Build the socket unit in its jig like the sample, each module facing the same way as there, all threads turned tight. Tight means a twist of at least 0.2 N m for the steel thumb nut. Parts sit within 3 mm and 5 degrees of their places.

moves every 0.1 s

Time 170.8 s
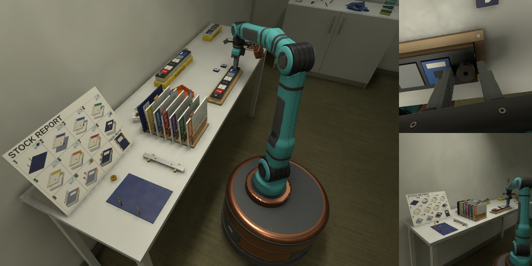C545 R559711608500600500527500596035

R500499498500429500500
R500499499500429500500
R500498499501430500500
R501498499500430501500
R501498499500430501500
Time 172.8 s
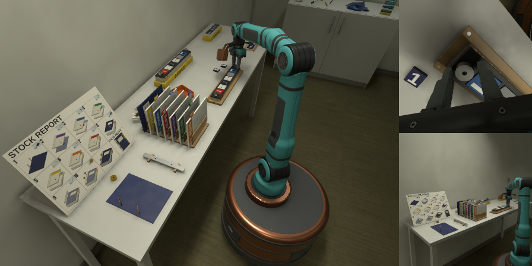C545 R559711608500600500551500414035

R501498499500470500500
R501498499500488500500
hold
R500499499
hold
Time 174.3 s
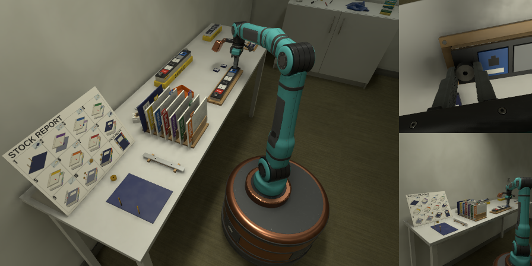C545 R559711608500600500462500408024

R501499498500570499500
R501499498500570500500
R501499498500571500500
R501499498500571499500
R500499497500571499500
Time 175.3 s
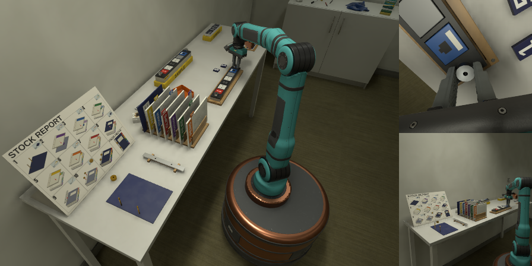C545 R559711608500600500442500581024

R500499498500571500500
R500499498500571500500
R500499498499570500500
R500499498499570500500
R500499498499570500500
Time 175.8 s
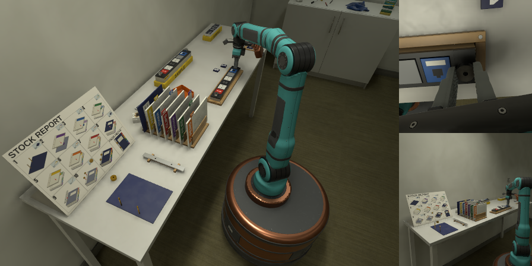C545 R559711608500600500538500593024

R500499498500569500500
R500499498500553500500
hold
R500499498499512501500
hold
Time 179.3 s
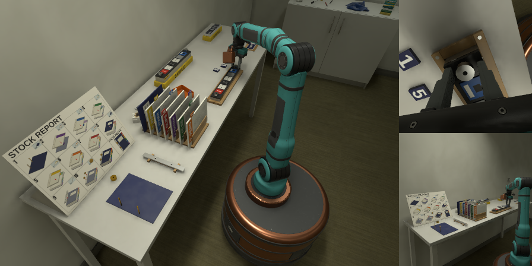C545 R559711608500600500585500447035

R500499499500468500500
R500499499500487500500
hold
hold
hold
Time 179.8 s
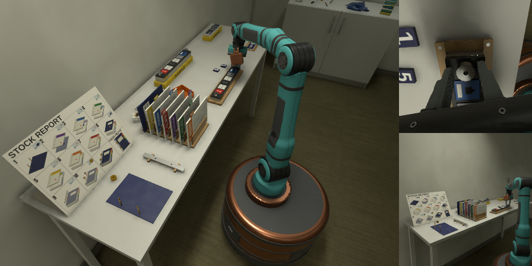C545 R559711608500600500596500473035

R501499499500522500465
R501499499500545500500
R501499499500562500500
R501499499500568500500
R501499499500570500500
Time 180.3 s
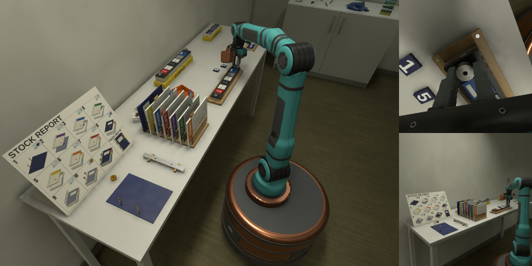C545 R559711608500600500566500425023

R501499498500571500500
R501499498500570500500
R501499498500570500500
R501499498500570500500
R501499498500570500500
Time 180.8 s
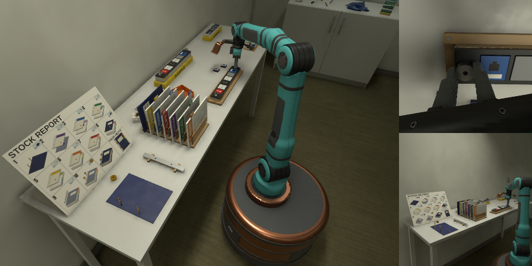C545 R559711608500600500471500404023

R501499498500570500500
R501499498500570500500
R501499498500570500500
R501499498500570499500
R501499498500570499500
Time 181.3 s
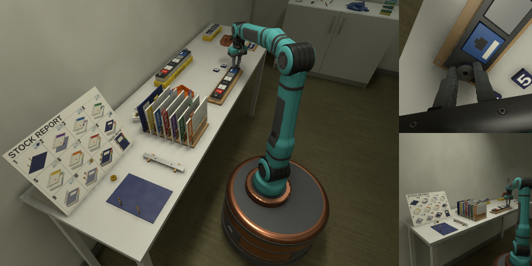C545 R559711608500600500404500473023

R500499497500570499500
R500499497500571499500
R500499497500571500500
R500499497499570500500
R500499498499570500500
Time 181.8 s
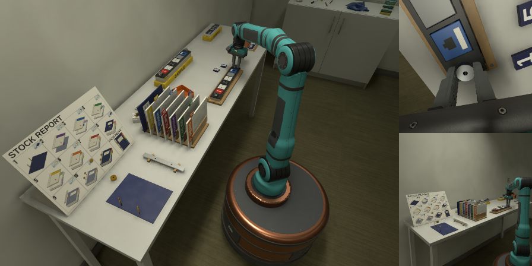C545 R559711608500600500420500560023

R500499498499570500500
R500499498499570500500
R500499498499570500500
R499499498499570500500
R499499498499570500500
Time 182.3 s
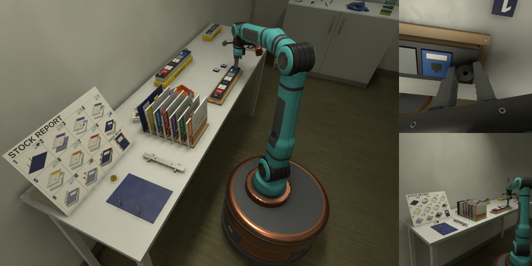C545 R560711608500600500507500600023

R499499498499570500500
R500499498500569500500
R500499498500554500500
R500499498500533500500
hold
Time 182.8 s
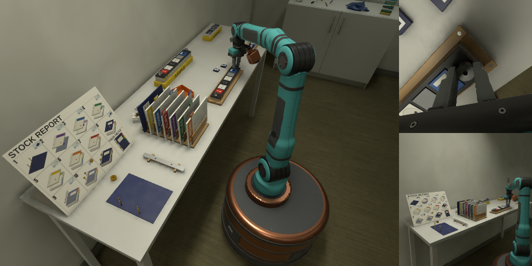C545 R559711608500600500585500552023

hold
hold
hold
R500499499500477500512
R500499499500455500500
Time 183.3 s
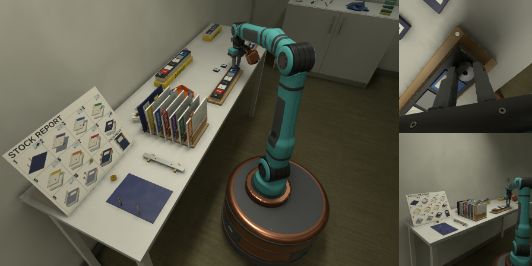C545 R559711608500600500585500552023

R500499499500437500500
R501498499500431500500
R501498499500430500500
R501498498500430500500
R500499498500430500500
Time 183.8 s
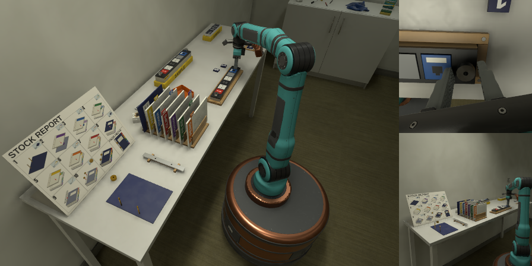C545 R559711608500600500508500600035

R500499498500430500500
R500498499500430500500
R501498499500430501500
R501498499500430501500
R501499499500430501500
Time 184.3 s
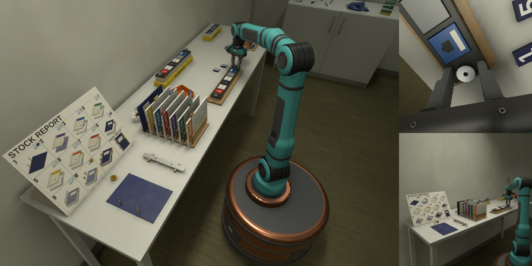C545 R559711608500600499420501560035

R501499499501429501500
R501499499501429501500
R501498499501430501500
R501498499500430500500
R500498499500430500500
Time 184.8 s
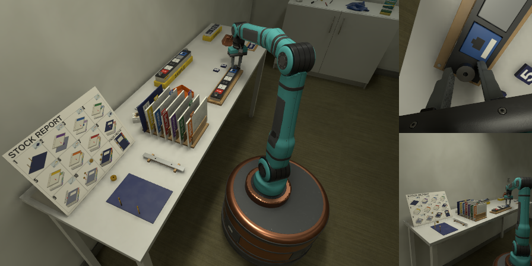C545 R559711608500600500407500464035

R500499499500430500500
R501499499500430501500
R501499499500430501500
R501498499500430501500
R500498499500430500500
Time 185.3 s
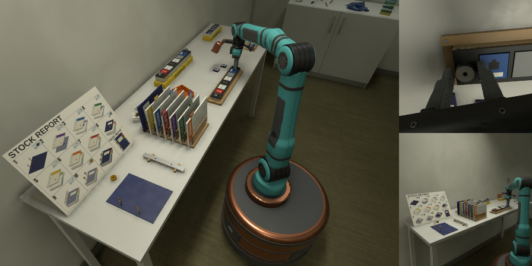C545 R559711608500600500481500402035

R500498499500430500500
R500499499500430500500
R501499499499430500500
R501499499499430500500
R501499499500431500500
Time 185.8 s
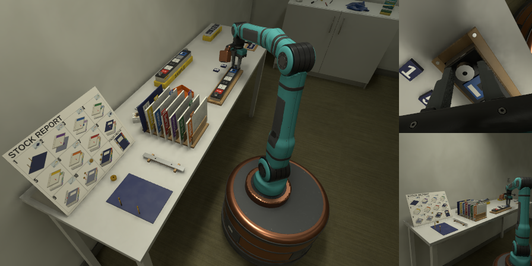C545 R559711608500600500573500431035

R501498499500446500500
R501498498500467500500
hold
R500499499
hold
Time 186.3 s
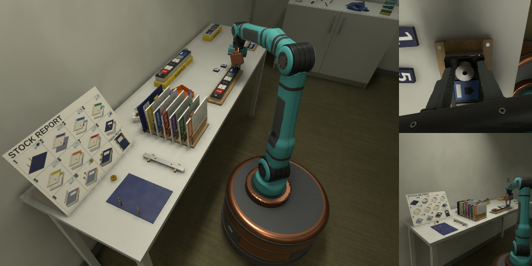C545 R559711608500600500596500473035

hold
R501499499500523500465
R501499499500545500500
R501499499500563500500
R501499498500568500500
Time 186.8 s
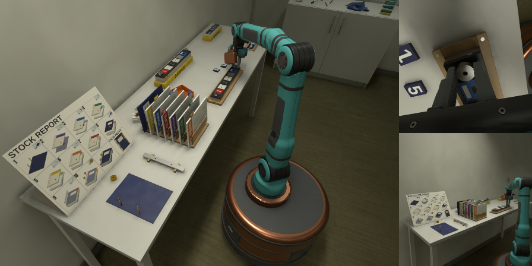C545 R559711608500600500579500439024

R501499498500570499500
R501499498500570499500
R501499498500570500500
R501499498500570500500
R501499498500570500500
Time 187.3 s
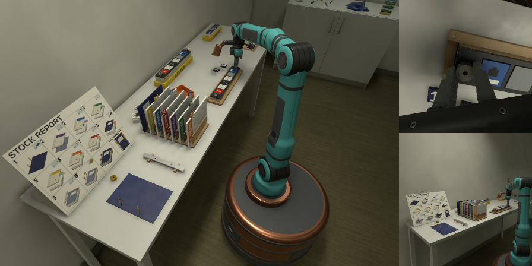C545 R559712608500600500491500400024

R501499498500570500500
R501499498500570500500
R501499498500571500500
R500499498500571499500
R500499498500570499500
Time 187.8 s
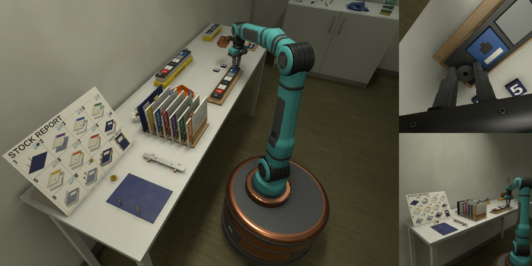C545 R559712608500600500416499446023

R500499498500570499500
R500499498500570499500
R500499498500570499500
R500499498500570499500
R500499498500570499500
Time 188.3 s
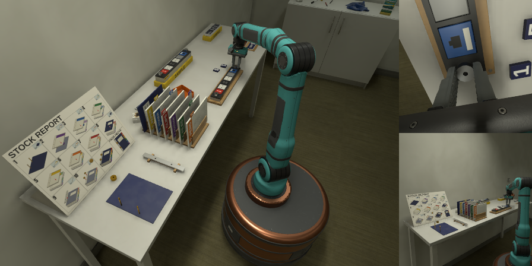C545 R559712608499600500414499551023

R500499498500570499500
R500499498500570500500
R500499498499570500500
R500499498499570500500
R500499498499570500500
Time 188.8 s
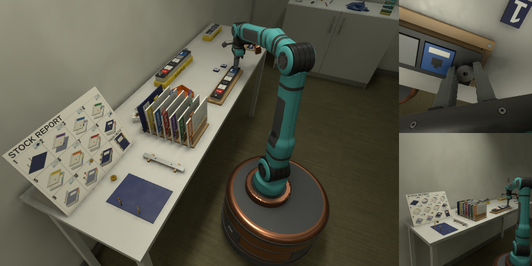C545 R559712608500600500497500600023

R500499498499570500500
R500499498500570500500
R500499498500570500500
R500499498500555500500
R500499498500533500500
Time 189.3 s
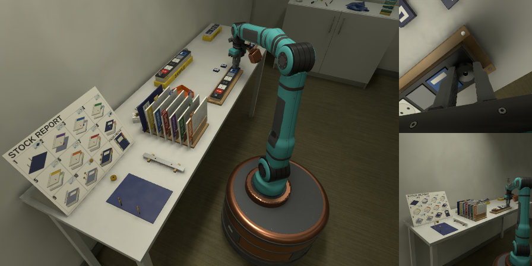C545 R559712608500600500581500559023

hold
hold
hold
hold
R500499498499477500512
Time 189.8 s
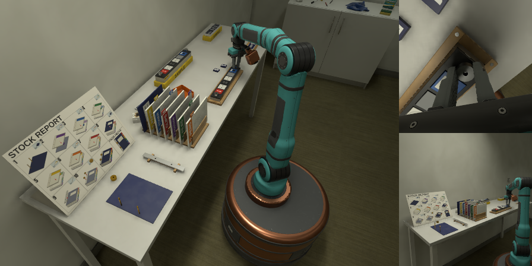C545 R559712608500600500588500548023

R500499498499454500500
R501498499500436500500
R501498499500431501500
R501498499500429501500
R500499499500429500500
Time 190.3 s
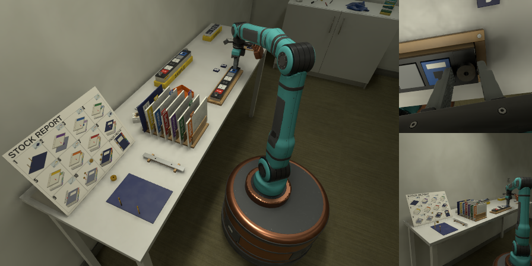C545 R559712608500600500536500593035

R500499499501429500500
R500499498501429500500
R501498498500429500500
R501498499500429500500
R501498499500429501500
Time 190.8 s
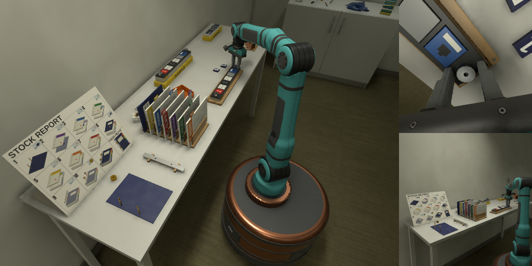C545 R559712608501600499432501573035

R501499499500429501500
R501499499500429501500
R501499499500429501500
R500498499500429501500
R501498499500429501500
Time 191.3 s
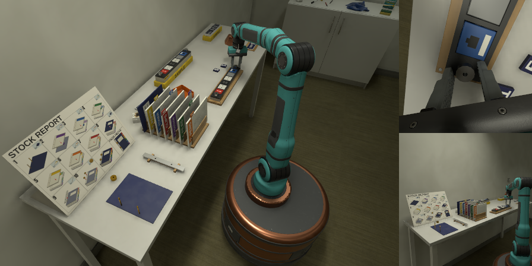C545 R559712608500600499402500480035

R501498499501429501500
R501499499500429501500
R500499499500429501500
R500499499500429500500
R500498499500429500500
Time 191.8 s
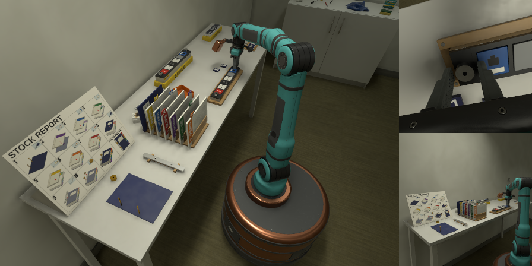C545 R559712608500600500457500410035

R501498499500429500500
R501498499500431500500
R501499499500449500500
hold
hold
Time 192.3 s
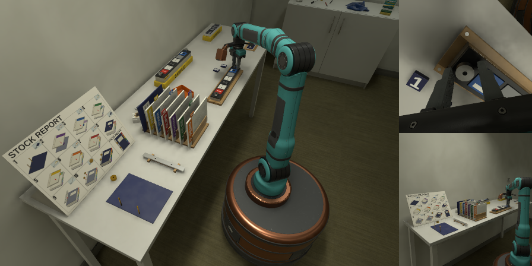C545 R559712608500600500547500412035

hold
hold
hold
R501498499500500500465
hold
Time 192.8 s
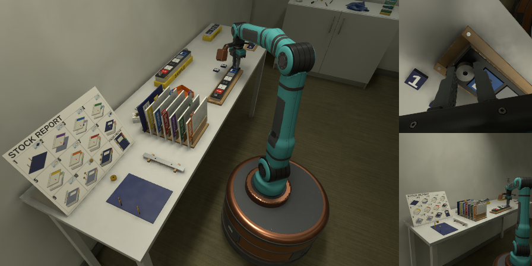C545 R559712608500600500549500413024

hold
hold
R501498498500510500500
R501499498500531500500
R501499498500552500500
R501499498500565500500
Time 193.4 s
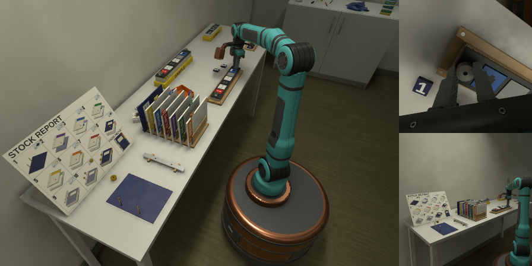C545 R559712608500600500524500403023

R501499498500570500500
R501499498500571500500
R501499498500571500500
R501499498500571500500
R501499498500571500500
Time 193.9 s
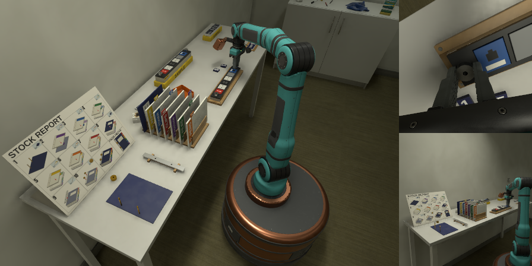C545 R559712608500600500431500428023

R501499498500571500500
R501499498500572500500
R500499498500572500500
R500499498500572500500
R500499498500571500500
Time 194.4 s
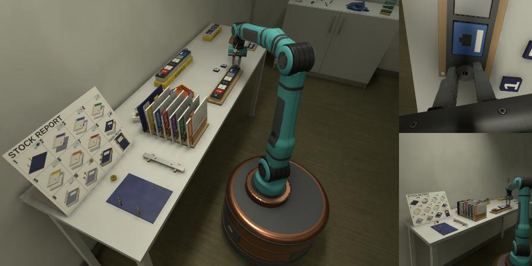C545 R559712608500600500402500521023

R500499498500571500500
R500499498500571500500
R500499498500571499500
R500499498500571499500
R500499498500571500500
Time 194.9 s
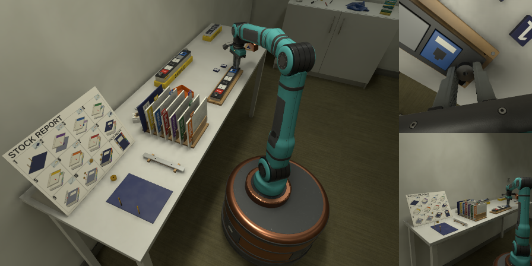C545 R559712608500600500465500594023

R500499498500560500500
R500499498500539500500
hold
hold
hold
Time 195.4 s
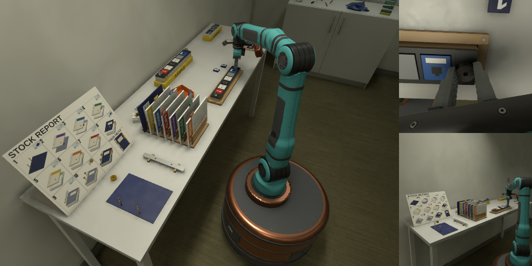C545 R559712608500600500516499599024

hold
R500499498499502500518
hold
hold
hold
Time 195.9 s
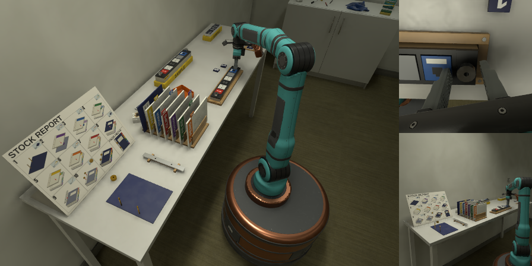C545 R559712608500600500518500598042

R501497499
R501487499
R501474498502498501500
R502460494507492502500
R503450490514484503500
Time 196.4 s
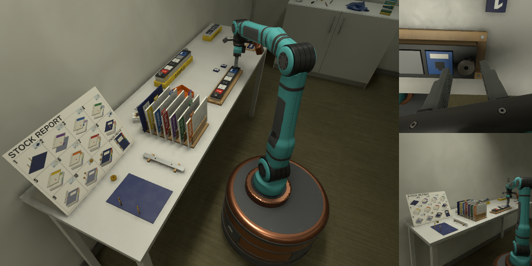C545 R559706608499600502516499599042

R504445487519476503500
R505444485521470501500
R505445483520466499500
R506445481519465496538
R507448477516465494500
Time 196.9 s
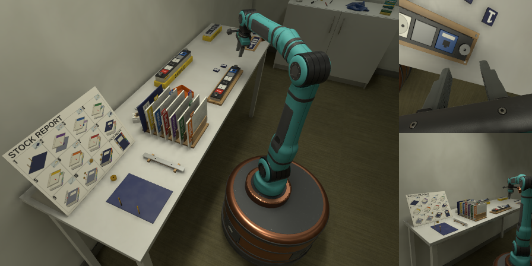C545 R561684602493596526475473593043

R508455474514468493500
R510471470511475494500
R510487468508482495500
R508498475505490497500
R505503484
